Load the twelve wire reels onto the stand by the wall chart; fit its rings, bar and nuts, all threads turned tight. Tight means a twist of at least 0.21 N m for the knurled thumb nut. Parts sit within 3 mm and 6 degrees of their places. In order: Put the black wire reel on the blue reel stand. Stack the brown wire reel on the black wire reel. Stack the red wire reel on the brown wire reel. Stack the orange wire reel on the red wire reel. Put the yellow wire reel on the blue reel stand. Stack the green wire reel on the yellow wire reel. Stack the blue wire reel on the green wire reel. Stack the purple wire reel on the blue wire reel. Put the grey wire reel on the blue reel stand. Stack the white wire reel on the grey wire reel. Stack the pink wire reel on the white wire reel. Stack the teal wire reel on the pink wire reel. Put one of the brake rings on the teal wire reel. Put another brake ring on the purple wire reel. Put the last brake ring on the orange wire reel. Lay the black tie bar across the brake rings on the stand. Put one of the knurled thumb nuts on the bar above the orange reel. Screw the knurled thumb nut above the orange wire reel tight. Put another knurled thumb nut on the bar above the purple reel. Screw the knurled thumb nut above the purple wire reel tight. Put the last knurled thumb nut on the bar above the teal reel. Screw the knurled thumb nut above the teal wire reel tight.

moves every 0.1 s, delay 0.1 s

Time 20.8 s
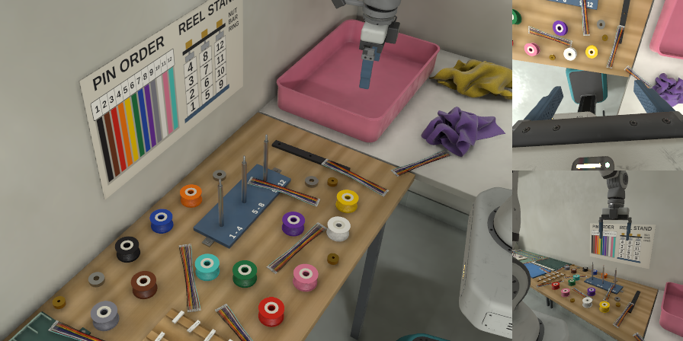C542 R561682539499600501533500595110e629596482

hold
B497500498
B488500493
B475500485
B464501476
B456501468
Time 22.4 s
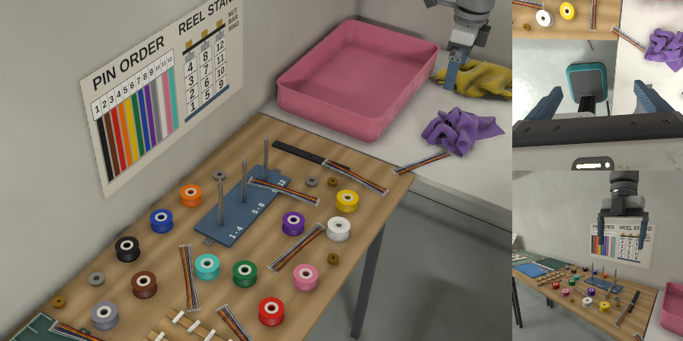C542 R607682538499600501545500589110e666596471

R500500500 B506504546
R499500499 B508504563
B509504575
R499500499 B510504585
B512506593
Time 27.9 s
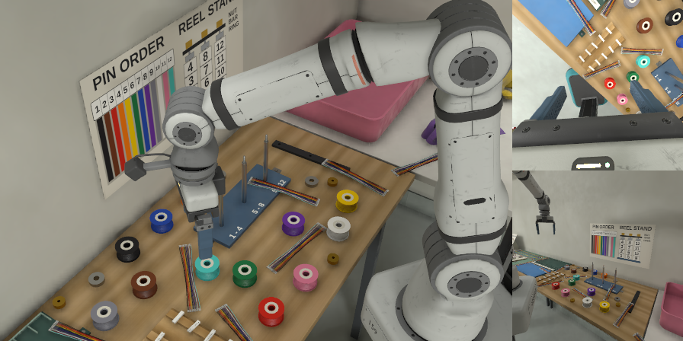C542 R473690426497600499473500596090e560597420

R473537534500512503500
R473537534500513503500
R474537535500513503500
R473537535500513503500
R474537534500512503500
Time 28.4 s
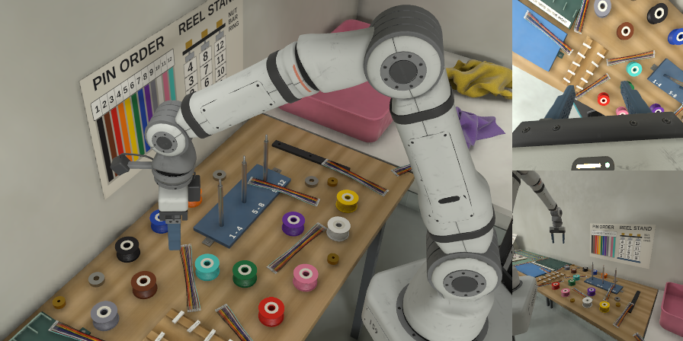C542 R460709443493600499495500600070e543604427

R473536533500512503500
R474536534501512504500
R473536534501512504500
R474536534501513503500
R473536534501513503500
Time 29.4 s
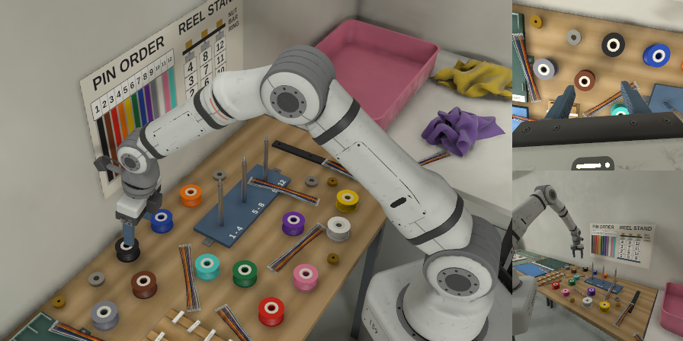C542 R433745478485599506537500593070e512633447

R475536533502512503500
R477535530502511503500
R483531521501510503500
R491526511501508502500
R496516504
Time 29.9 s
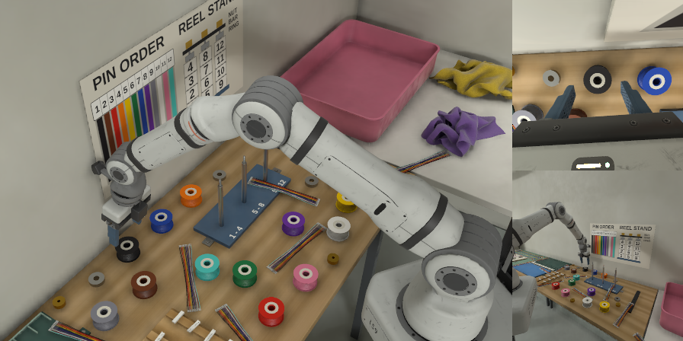C542 R424763490482598511554500584070e503650454

R499507501501502501500
R500502500
hold
hold
R500506499
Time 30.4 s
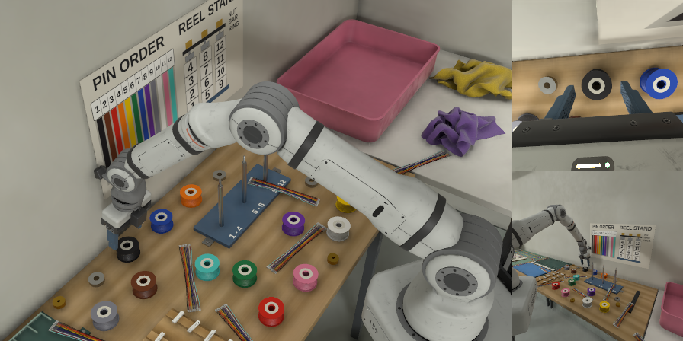C542 R424764491482598512555500584070e502651454

R501512498
R501519497
R500521498
R500519499
R500513500
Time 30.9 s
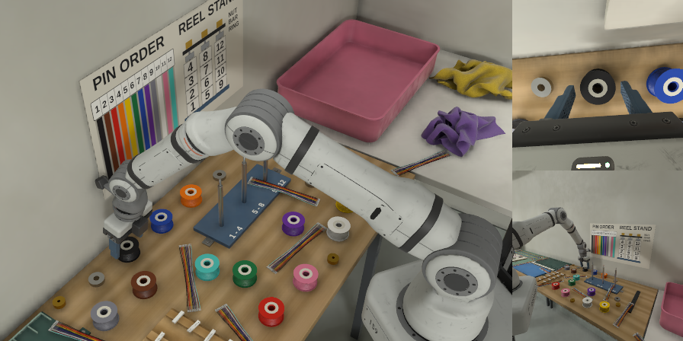C542 R424772490482598512555500584070e500656455

R501507500
hold
hold
R500499500500500500480
hold
hold
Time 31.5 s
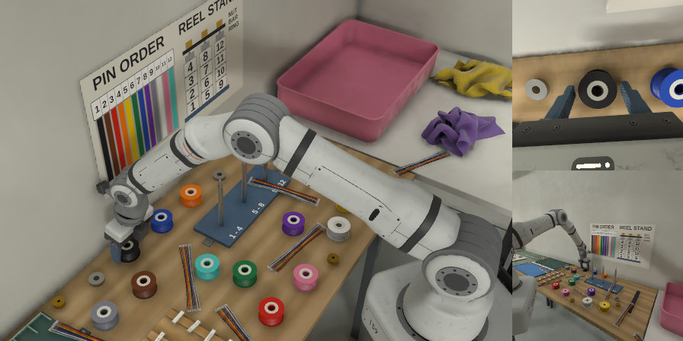C542 R424774490482598512555500584061e500657455

hold
hold
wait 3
R501490501
R503478502
R510464507
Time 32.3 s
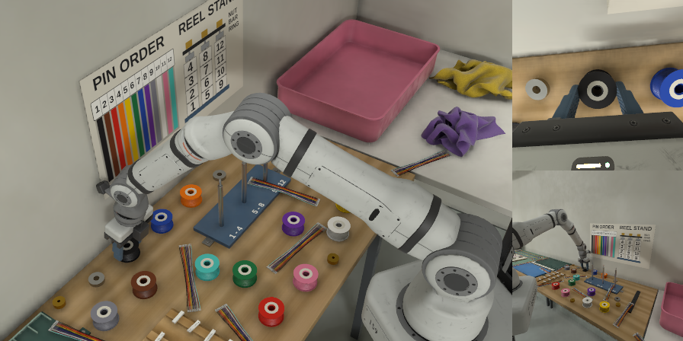C542 R424772490482598512555500584055e501655454

R519457512
R527456518
R534459521
R537463523
R537464524
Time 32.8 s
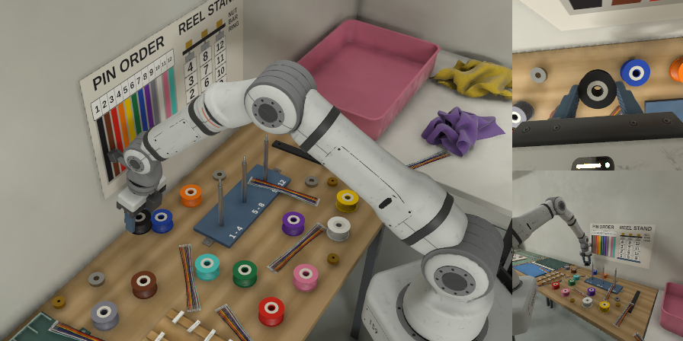C542 R436752497481598512555500584055e513636457

R537464523
R537464523
R540466521
R544471519
R549478513
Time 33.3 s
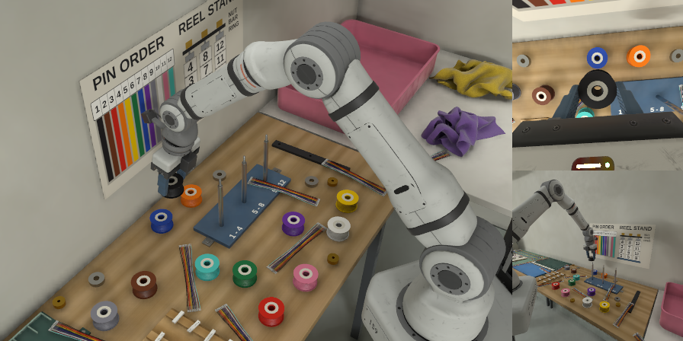C542 R455735508481598512555500584055e529622458

R550485508
R545492503
R536498500
R522500499
R510500499
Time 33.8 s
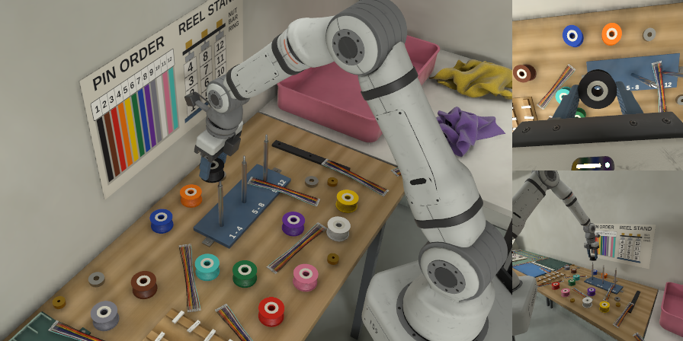C542 R477730511482598512555500584055e541613457

hold
hold
hold
R500509500
R501519500
R501527500
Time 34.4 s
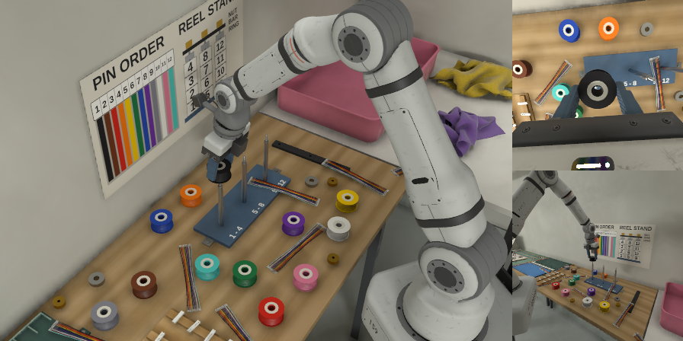C542 R479732511482598512555500584055e540614458

R500528500499499499500
R500524500497499496500
R500518500495500492500
R501513500492500488500
R502511499490500485500
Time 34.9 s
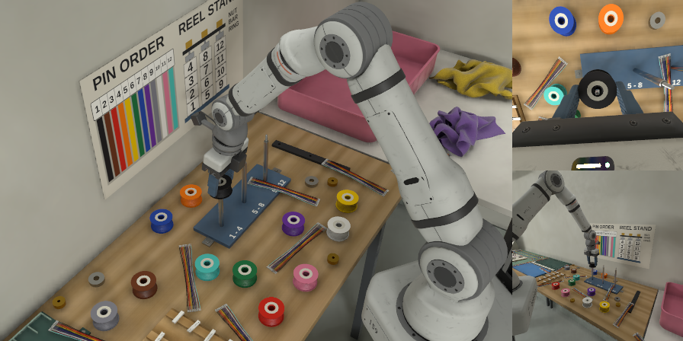C542 R479744511491599505554500584055e534622464

R502513499489500483500
R501513499489500482500
R501513499489500482500
R501514499489500482500
R501516499490500483500
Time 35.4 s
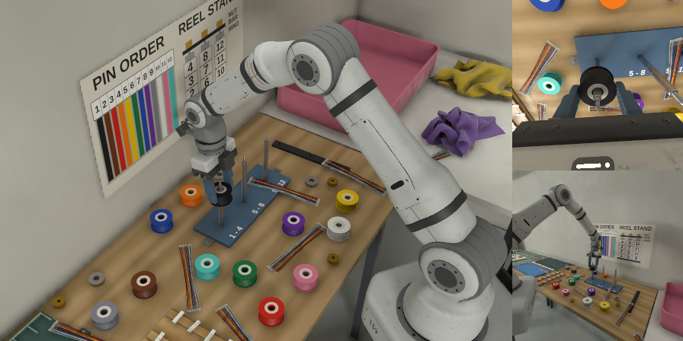C542 R479750511518597488554500584054e522637471

R501516499491500485500
R501519499493500489500
R501522500495500494500
R501530500498500497500
R500535500
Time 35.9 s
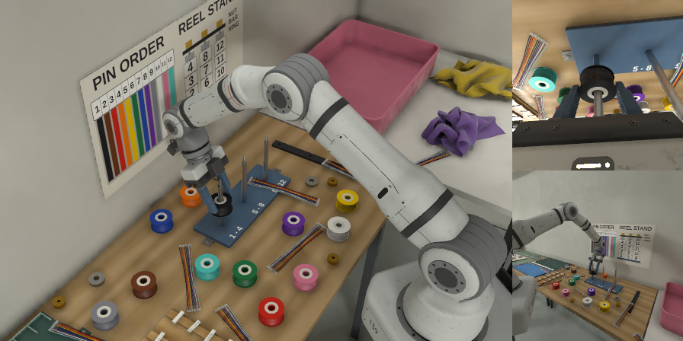C542 R479759510537590476554500584054e515654477

R500531499
R500523500
R500512500
hold
hold
